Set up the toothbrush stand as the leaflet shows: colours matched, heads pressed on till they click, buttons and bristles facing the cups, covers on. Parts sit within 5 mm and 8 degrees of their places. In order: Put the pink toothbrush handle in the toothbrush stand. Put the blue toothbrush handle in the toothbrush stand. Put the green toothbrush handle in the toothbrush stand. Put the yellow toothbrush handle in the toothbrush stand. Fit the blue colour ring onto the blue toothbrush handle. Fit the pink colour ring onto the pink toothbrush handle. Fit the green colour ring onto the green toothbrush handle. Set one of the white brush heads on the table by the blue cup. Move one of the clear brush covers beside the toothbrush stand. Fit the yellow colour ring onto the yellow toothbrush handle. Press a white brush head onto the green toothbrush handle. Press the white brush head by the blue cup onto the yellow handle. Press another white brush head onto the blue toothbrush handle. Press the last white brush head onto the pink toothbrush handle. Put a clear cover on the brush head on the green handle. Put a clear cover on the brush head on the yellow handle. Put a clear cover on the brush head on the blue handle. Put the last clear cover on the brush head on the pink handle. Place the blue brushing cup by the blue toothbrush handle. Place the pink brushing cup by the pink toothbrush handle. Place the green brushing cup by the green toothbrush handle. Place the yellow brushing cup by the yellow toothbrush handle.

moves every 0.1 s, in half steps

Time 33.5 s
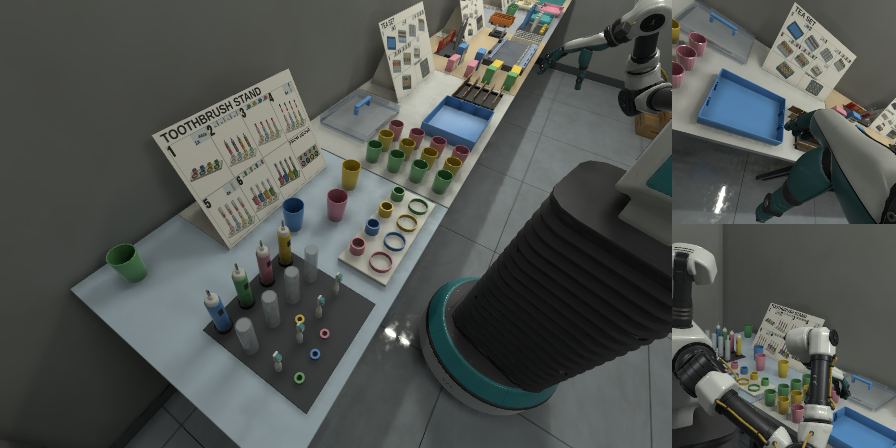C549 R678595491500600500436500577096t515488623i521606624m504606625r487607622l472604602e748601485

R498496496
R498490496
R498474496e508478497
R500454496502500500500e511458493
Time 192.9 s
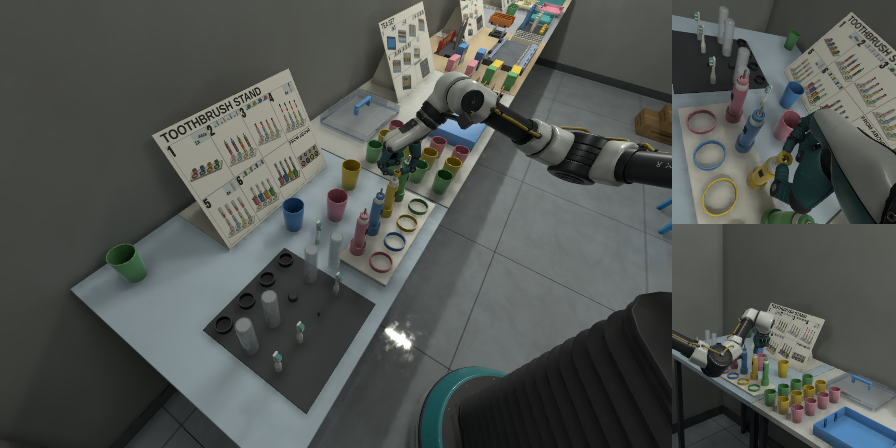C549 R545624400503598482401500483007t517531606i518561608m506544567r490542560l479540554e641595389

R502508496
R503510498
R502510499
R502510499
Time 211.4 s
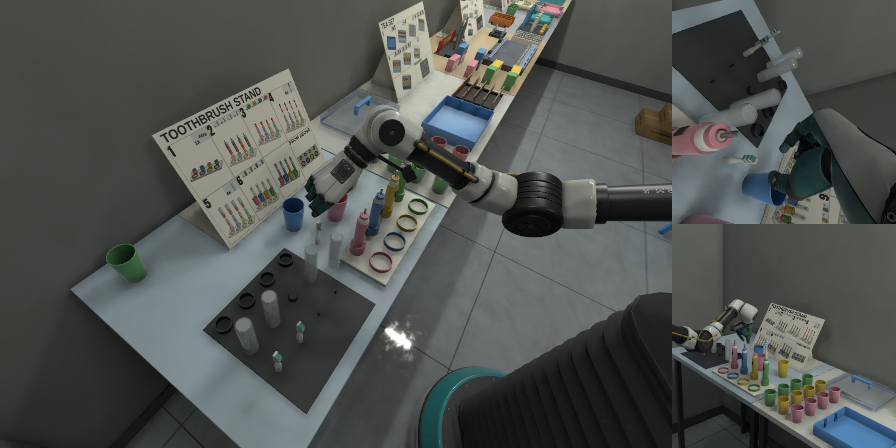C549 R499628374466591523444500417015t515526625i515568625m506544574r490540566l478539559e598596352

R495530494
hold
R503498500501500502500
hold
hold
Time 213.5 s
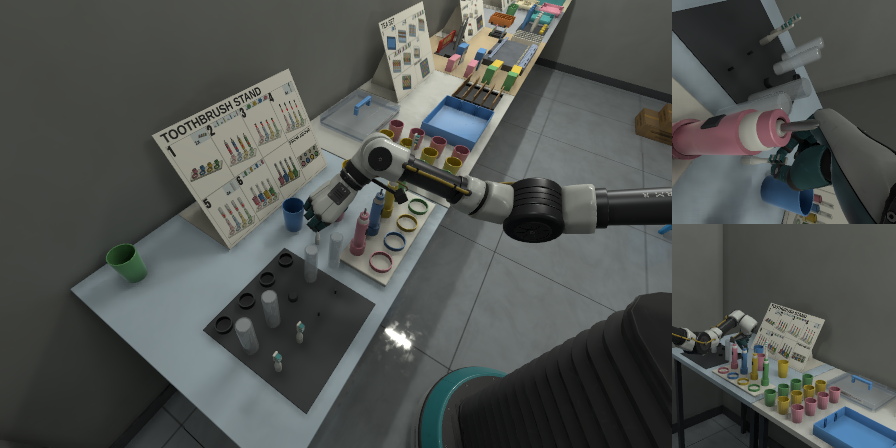C549 R499642374465591524445500417001t515536625i516559626m506544574r490540566l478539559e599598351

Rt501511496i501490496m500500497r500500497l501500497
hold
Rm500500497r500500497l501500497
Rm500500497r500500497l500500498
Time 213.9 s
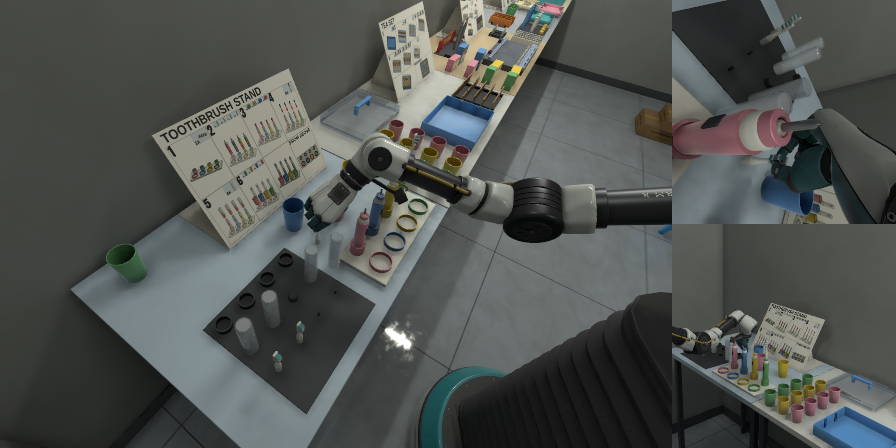C549 R499642374465591524445500417000t515537624i516558625m506544571r490540562l479539556e599598351

Rm500500497l500500498
Rm500500497r500500497l500500498
hold
Rt502517494i503484494m500500497r500501498l500501498
Rt503527488i505474488m500500497
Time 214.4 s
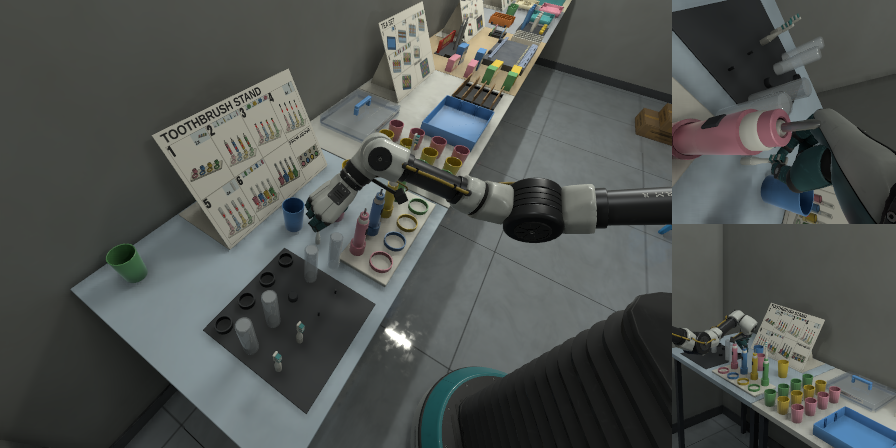C549 R499642374465591524445500417000t515537624i516558625m506544567r490540559l479539554e599598351

Rt504530486i506472486m500500497r500501499
Ri505472486m500501498r499501498l500501499
R503486498m500501498
R503472498r500501499l500501499
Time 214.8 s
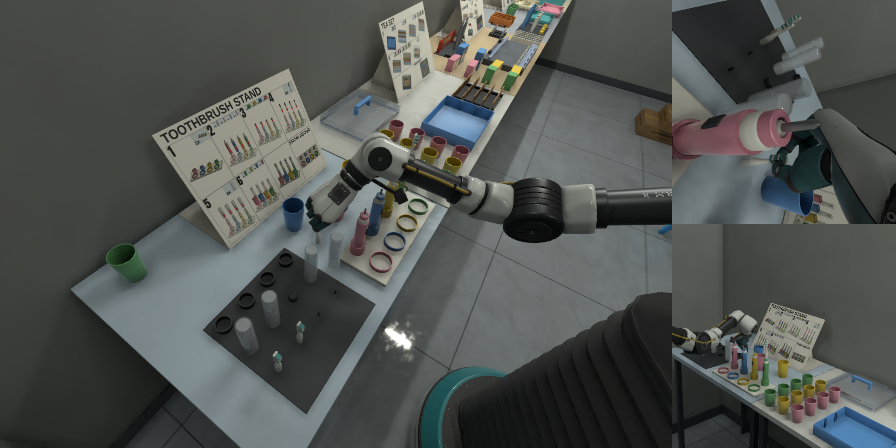C549 R499642374465591524445500417000t515538624i516557625m506545564r490541557l478541552e599599351

R503458498r500501499
R503452498
R502456499
hold
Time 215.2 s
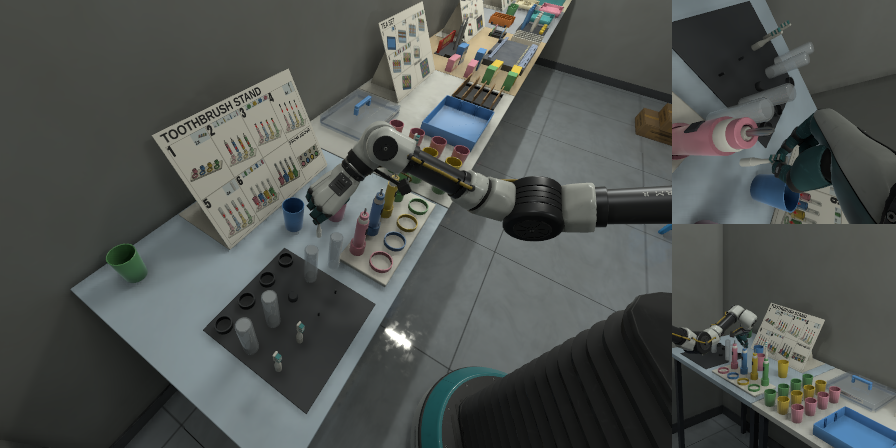C549 R499634373465591524445500417000t515538624i517557625m506545563r490542556l478542551e599598351

hold
hold
hold
R515482504
R532468514
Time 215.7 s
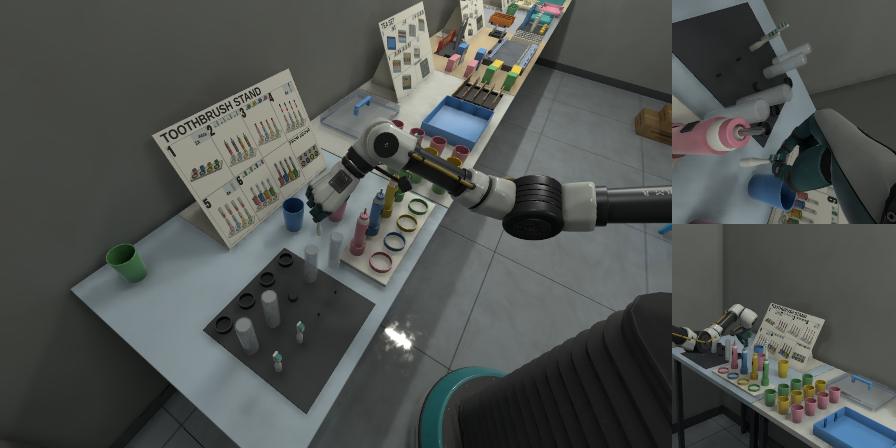C549 R499634374465591524445500417000t515538624i517557625m506545563r490542556l478542551e599598352

R553450528500500503500
R568440535497500502500
R577432540497500502500
R580428541496500501500
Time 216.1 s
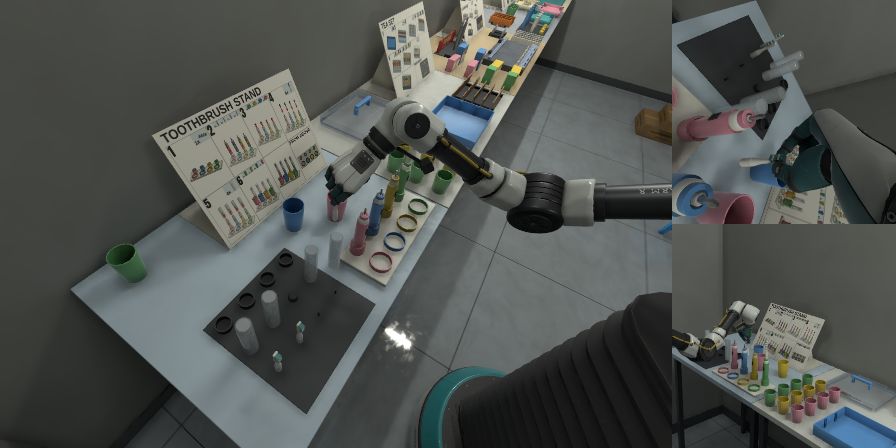C549 R509625379464590523444499417000t515538624i517557625m506545563r490542556l478542551e608602361

R580426541497500502500
R581424542495500504500
R581426542
R580426545494500502500
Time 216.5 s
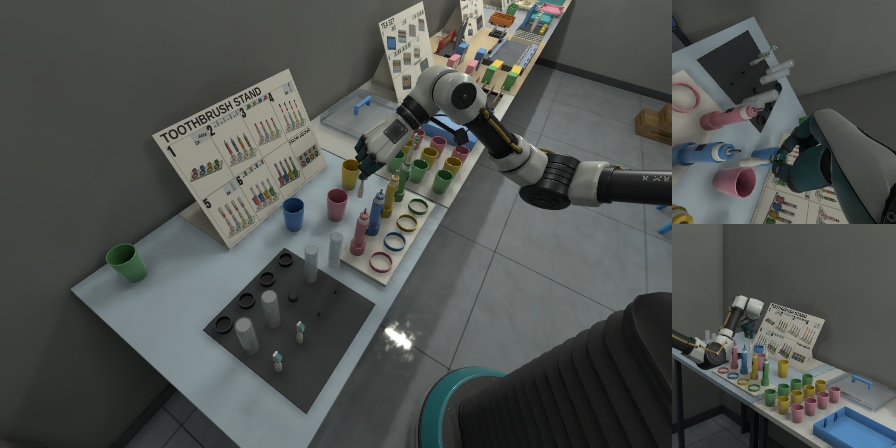C549 R525610388462590521444496417000t515538624i517557625m506545563r490542556l478542551e623600377

R580428545
R583432546494502502500
R577444540
R568460535t506529486r500501500
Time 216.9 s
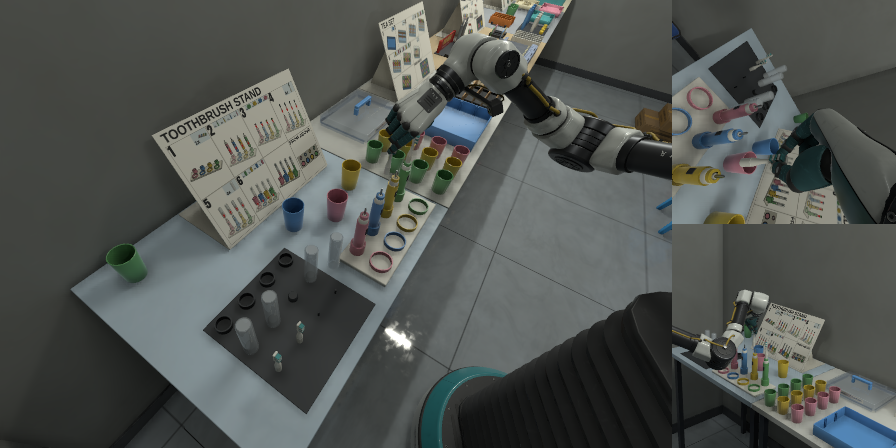C549 R540598397461590519443493418000t515538624i517557625m506545563r490542556l478542551e642586394

R545486521
R525508511
R510514503
R503508500498500501500
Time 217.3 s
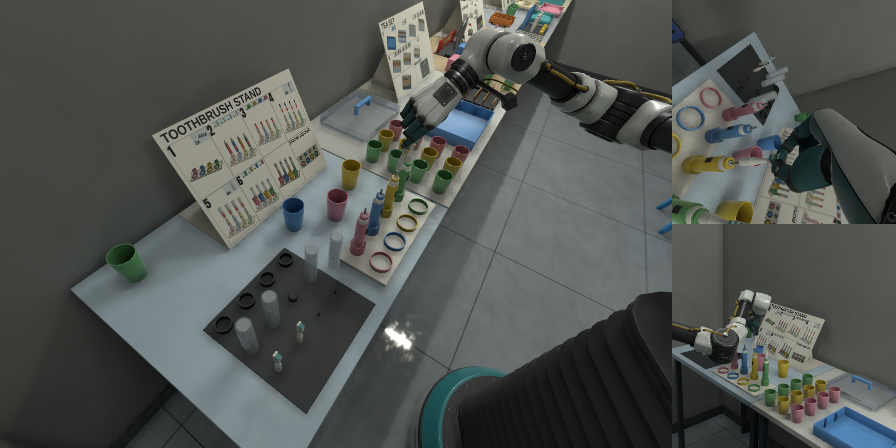C549 R546598400461590519444493418000t516538624i517557625m506545563r490543556l478542551e652574400

hold
hold
hold
hold
R499498498503500500500
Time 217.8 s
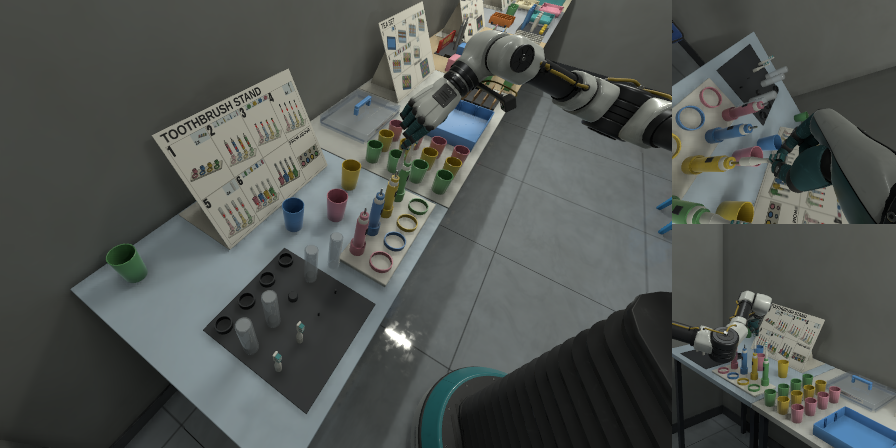C549 R546599400461590518444492418000t516538624i517557625m506545563r490543556l478542551e653573401

R499502498
R500504497
R500504497
R500502497
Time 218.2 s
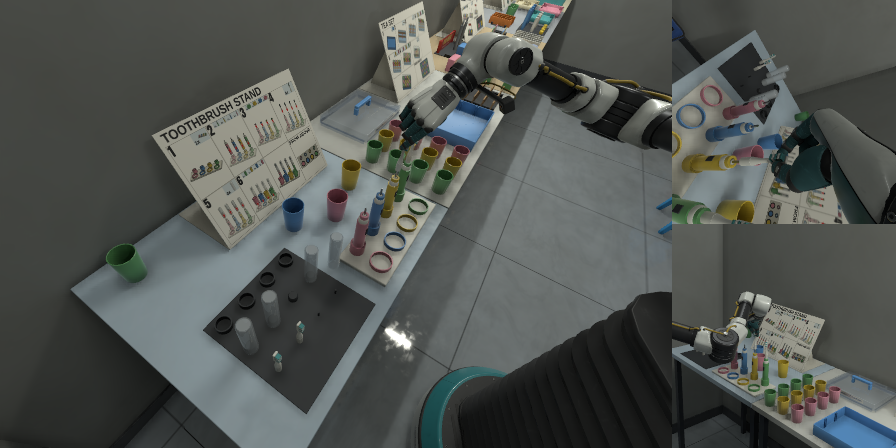C549 R546600400461590519444493418000t516538624i517557625m506545563r490543556l478542551e653574401

R500504497
R500504497
hold
hold
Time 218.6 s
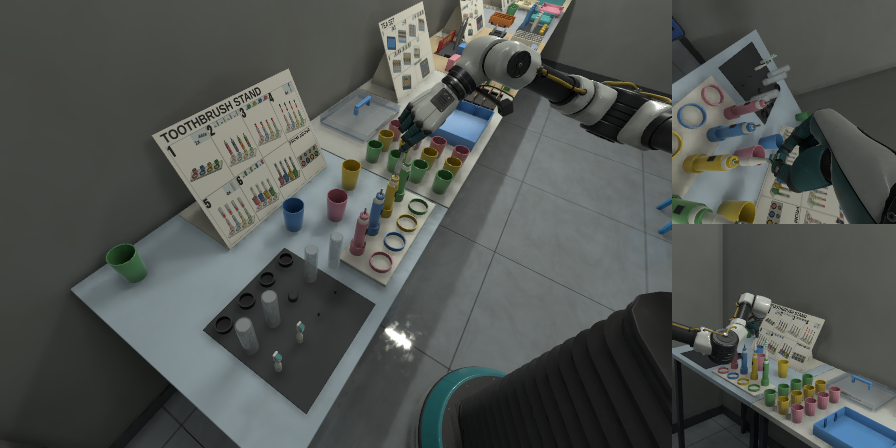C549 R546601400461590519444493418000t516538624i517557625m506545563r490543556l478542551e653575400

R503498498
hold
hold
R500496497
R500500497
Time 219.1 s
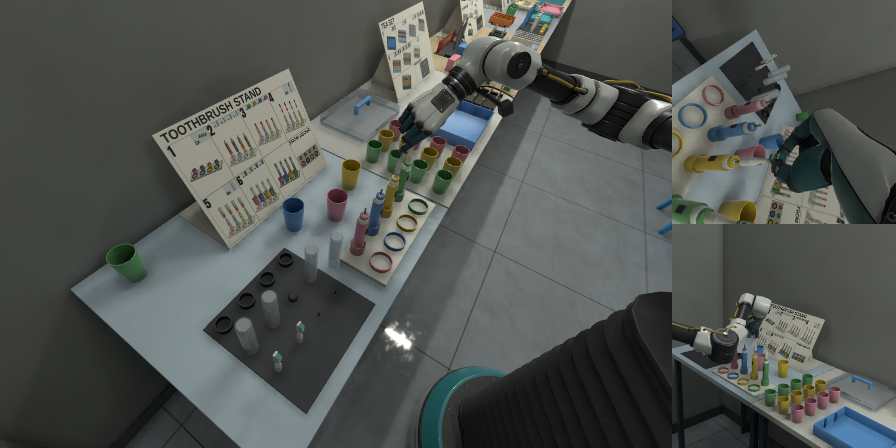C549 R546601400461590519444493418000t516538624i517557625m506545563r490543556l478542551e653574401

R500506497499500498500
R502510499
R502510499
R502510499
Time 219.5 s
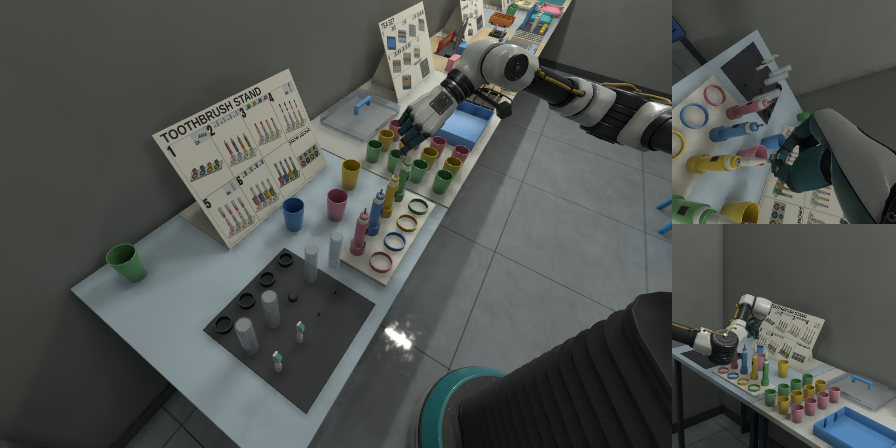C549 R546603400461590519444493418000t516538624i516557625m506545563r490543556l478542551e653575400

R500512497t505528487i506471485
R499512498
R500514500
R502516499
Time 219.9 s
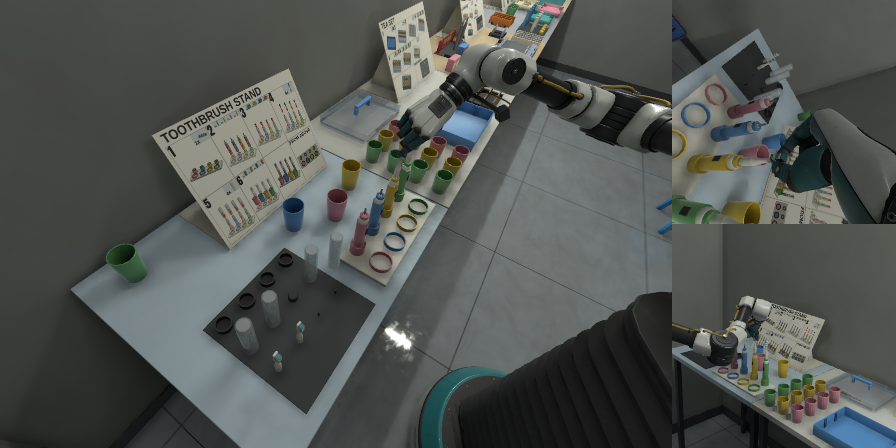C549 R546605400461590519444493418000t515538624i516557625m506545563r490543556l478542551e653576400

R502516499
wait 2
R500508497
hold
R500506497
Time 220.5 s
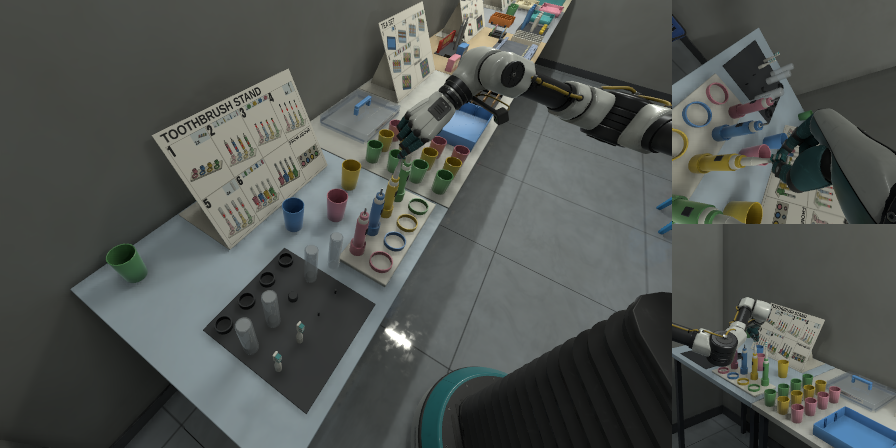C549 R546606400461590519444493418000t515538624i516557625m506545563r490543556l478542551e654577400

R500500497
R500496497t505523490i505476489
R500494497t502509497i502491497
Rt500499500i500501500
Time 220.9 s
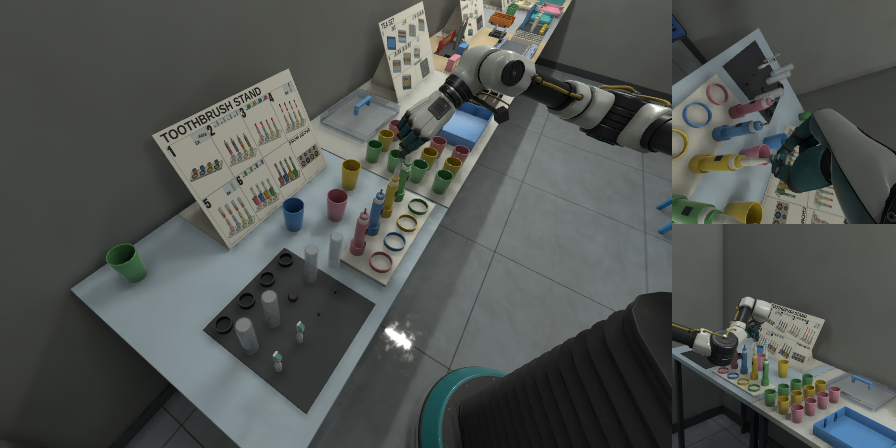C549 R546606400461590519444493418000t515537624i516558625m506545563r490543556l478542551e653576400

R500496497t500497500i500503500
Rt499496500i499504500
Rt500493500i499506500m500500503r500500503l500500502
Rm500499507r500498506l500499503
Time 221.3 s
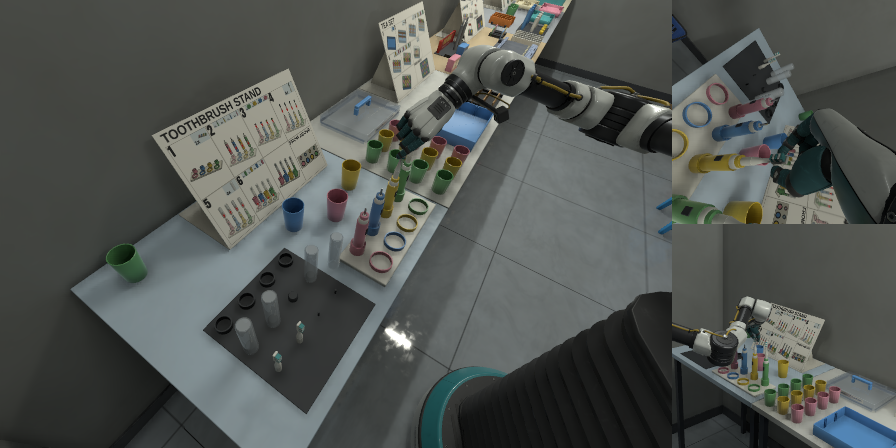C549 R546605400461590519444493418008t515531624i515564625m507545564r490543558l478542552e653577400

Ri499502500m500497506r500499504
R500494497t500496500i500503500m500499506r500497504l501498505
R500480497m500501504r500498504
R500464497m500501504l500500503
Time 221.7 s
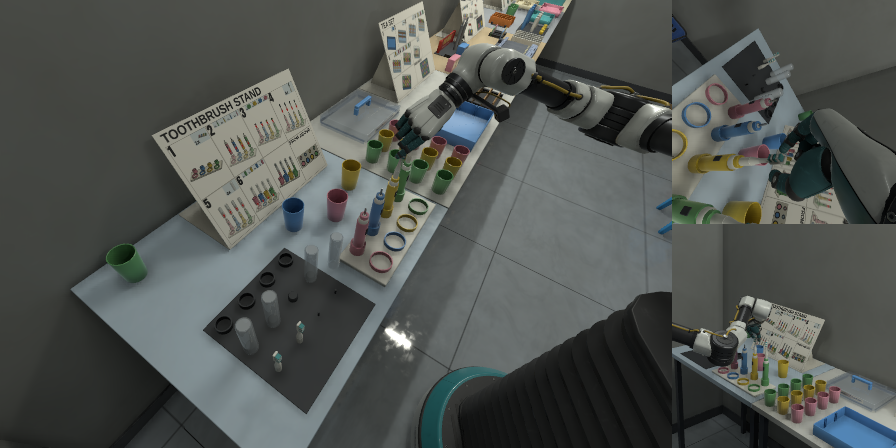C549 R546604400461590519444493418014t515527624i515568625m507544572r490540564l479539558e653577400

R496452488r500500502l500500502
R489450475r500501502
R472468448
R456488423502500499500
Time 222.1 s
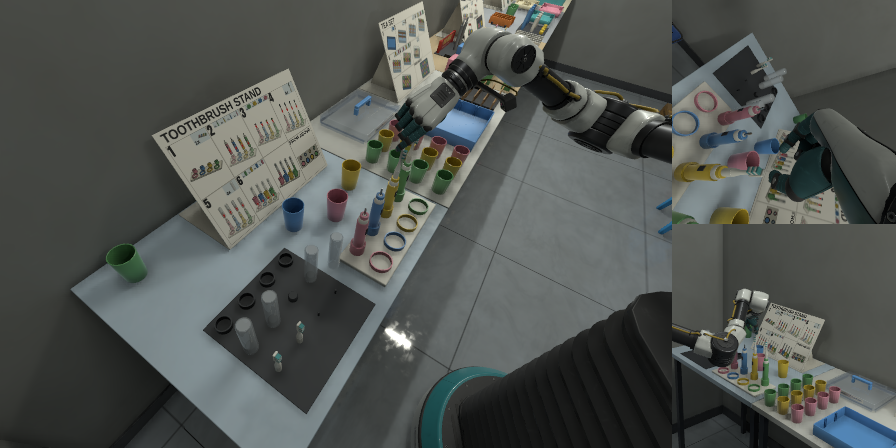C549 R544597397461590519444493418015t515526624i515568625m507544573r490540566l478539559e648580398

R442510401
R436520393503500498500
R436526388
R438528389
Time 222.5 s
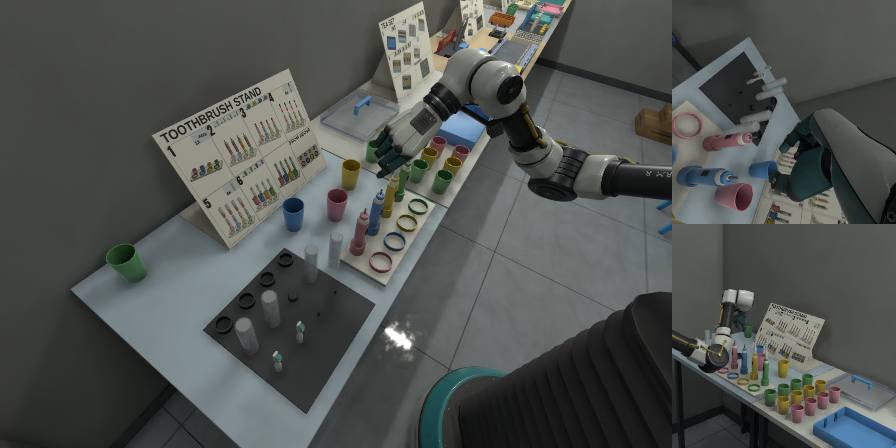C549 R531601376462591520444494418015t515526624i515568625m507544574r490541566l478539559e628600381

R440530391503500500500
R441532392504500499500
R441532392
R441530392503500498500
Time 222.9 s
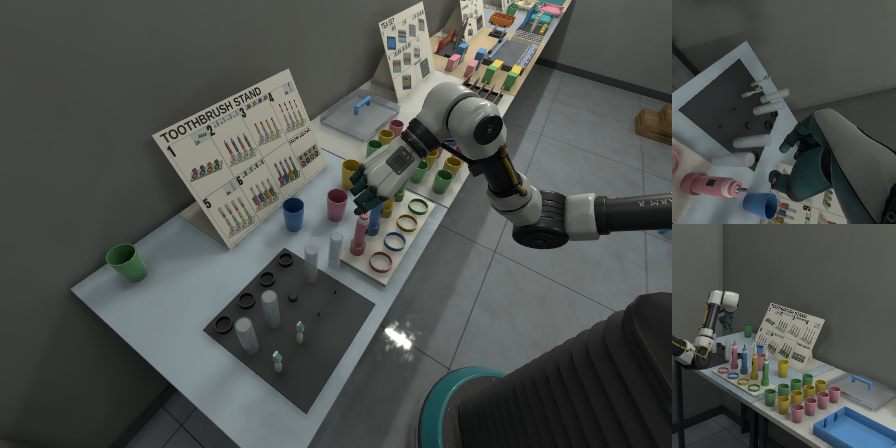C549 R519608356463591521444496418015t515526624i515568625m507544574r490541566l478539559e611610355

R440530391
R440530391503500498500
R441532392
R440530395504500499500
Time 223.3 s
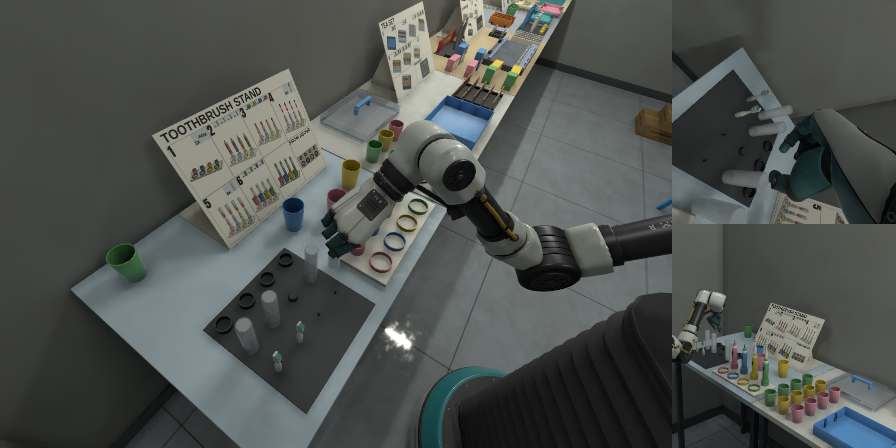C549 R509613338465591522444498417015t515526624i515568625m507544574r490541566l478539559e602610332

R440532395
R439536393
R443544398503500500500
R451550409
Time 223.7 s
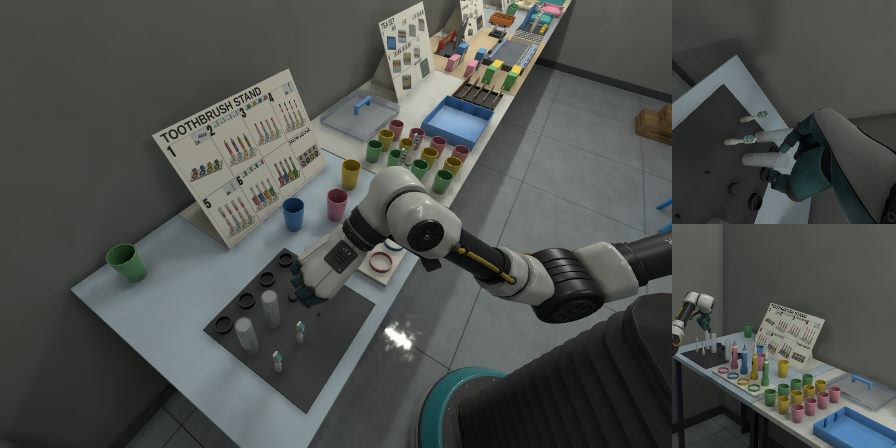C549 R496622317466591524444500417015t515526624i515568625m507544574r490541566l478539559e597605315

R466552436
R481548464
R493532488
hold
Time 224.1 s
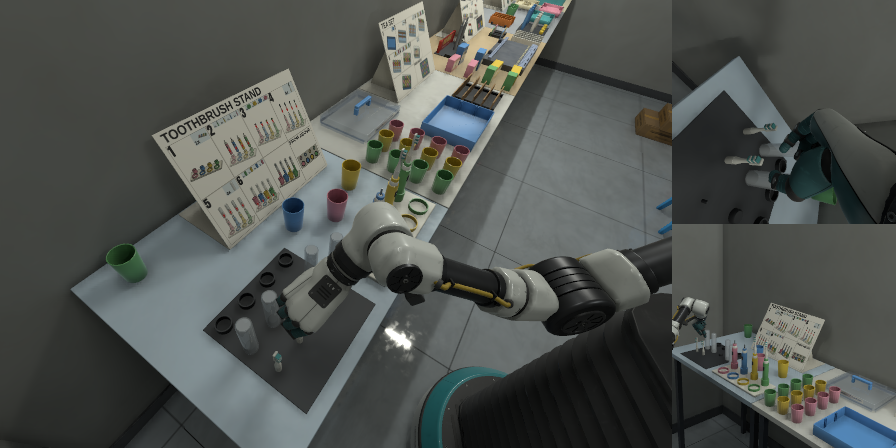C549 R492630310465591524444500417015t515526624i515568625m507544574r490541566l478539559e596603309

hold
hold
R503520498
R503542498
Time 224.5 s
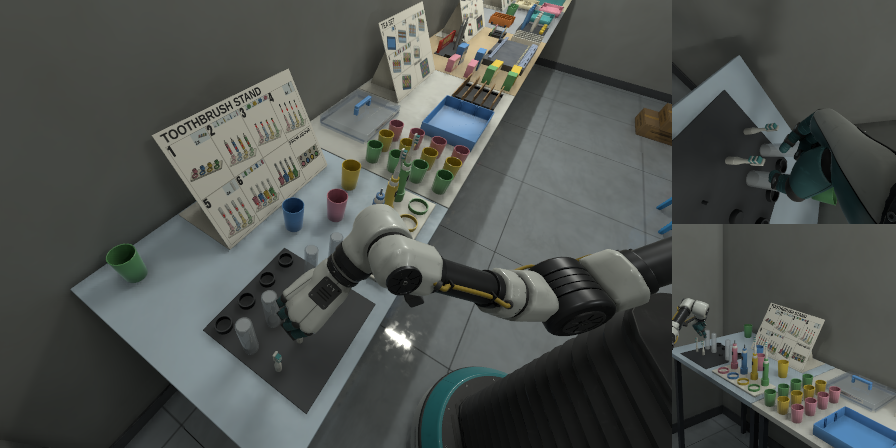C549 R492633310465591524444500417015t515526624i515568625m507544574r490541566l478539559e596603309

R503556500
R502546499
R502528499
hold
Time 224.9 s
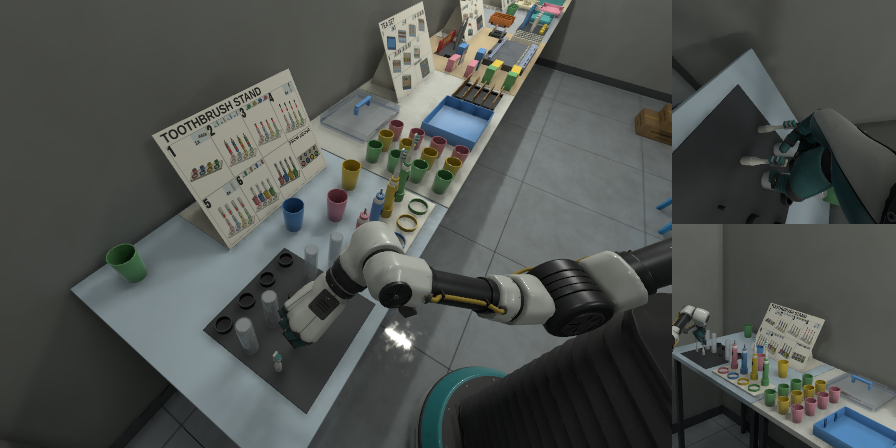C549 R492641310465591524444500417015t515526624i515568625m507544574r490541566l478539559e598606310

R502498499
Rt500504500i500495500
hold
Rt500504500i500495500
Rt500504500i500494500
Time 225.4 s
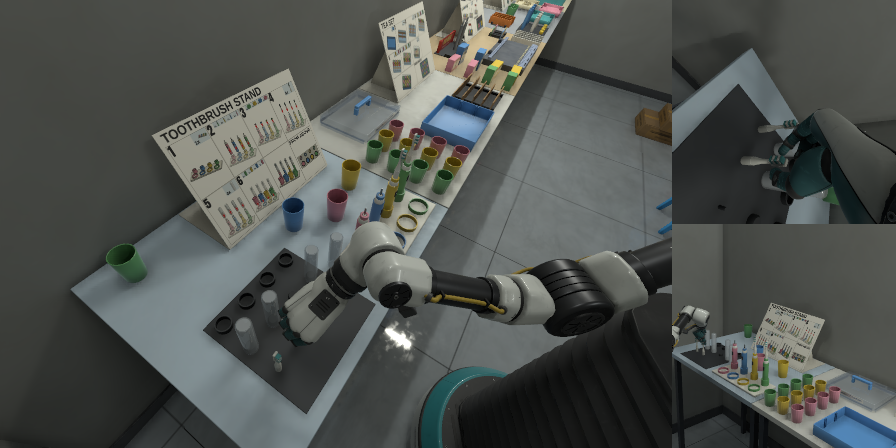C549 R492641310465591524444500417009t515530624i515563626m507544574r490541566l478539559e598606310

hold
Rt500503500i501494500
Rt500504500i501494500
Ri501494500
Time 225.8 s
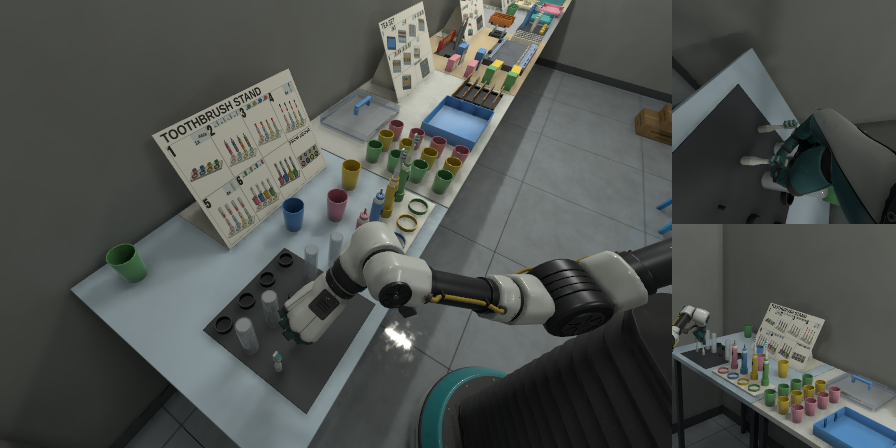C549 R492641310465591524444500417003t515533624i516558626m507544574r490541566l478539559e598606310

Rt501505499i501494498
Rt502516494i503483492m500500498r500500497l501500498
Rt503527488i505474486m500500497
Rt504530486i506472484m500500497r500500497l501500497
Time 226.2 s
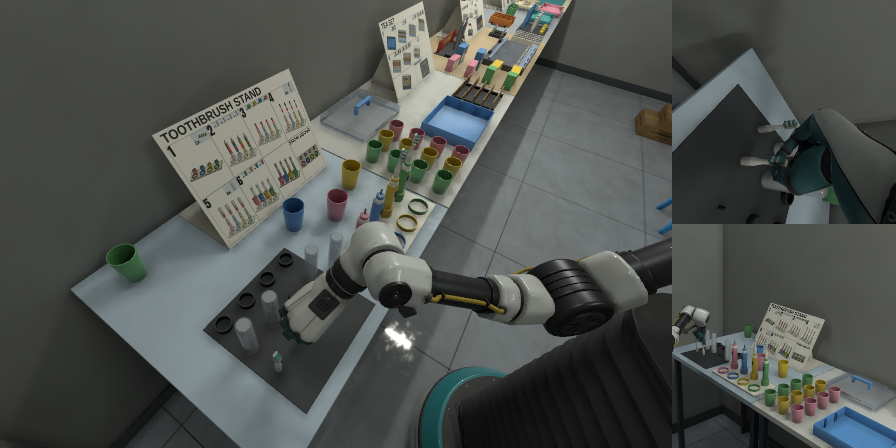C549 R492641310465591524444500417000t515535624i516555625m507544572r490541564l479539558e598606310

Ri506472485m500500497r500500497
Rm500500497r500500497l500500498
Rm500500497r500500497l500500498
Rm500500497r500500497l500500498
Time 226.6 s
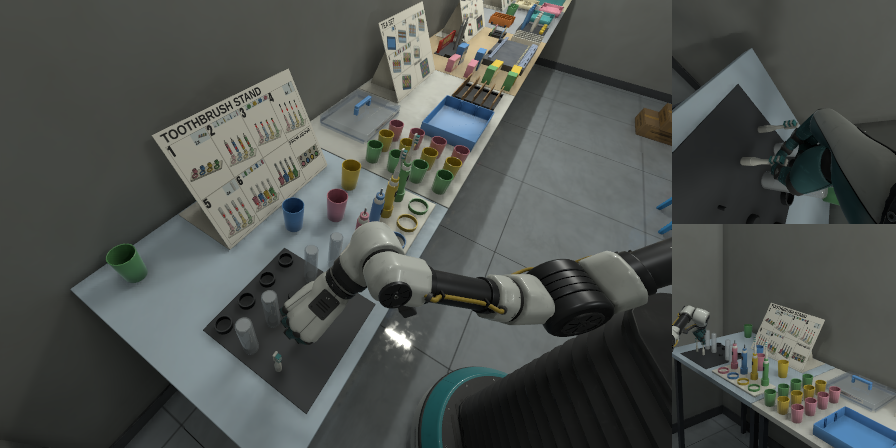C549 R492641310465591524444500417000t515535624i516555625m507544568r490540561l479540555e598606310

hold
Ri506471485m500500497r500501497l500501498
R503488498
R503472498m500500497l500501498
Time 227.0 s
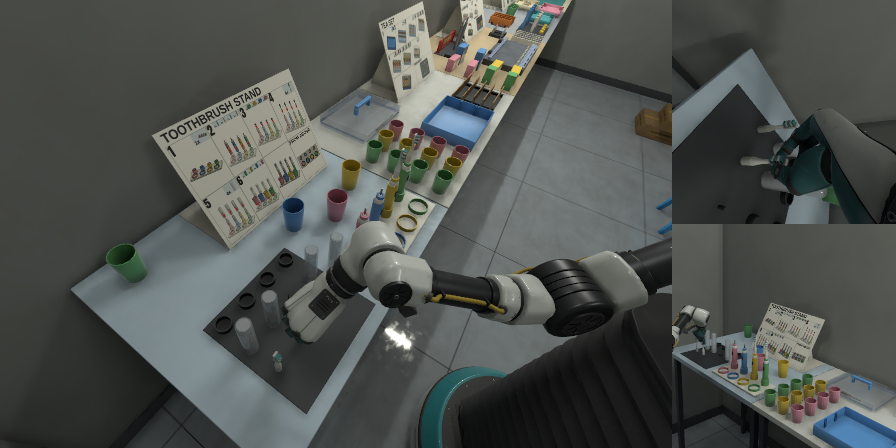C549 R492640310465591524444500417000t515536624i516555625m507544565r490541557l479540552e598606310

R502458499m500501498r499501499
R502450499
R502458499
R502474496r500501499l500501499
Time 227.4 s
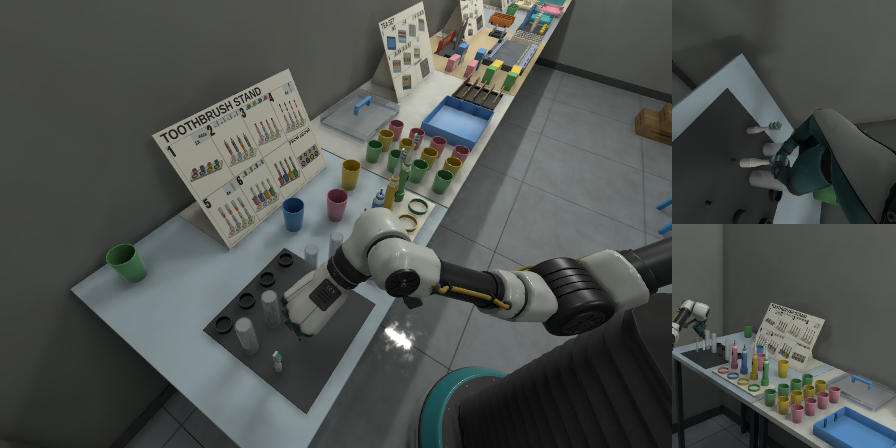C549 R492633310465591524444500417000t515536624i516555625m507545563r490542557l478541551e597604310

hold
hold
hold
R515488511
R532476526
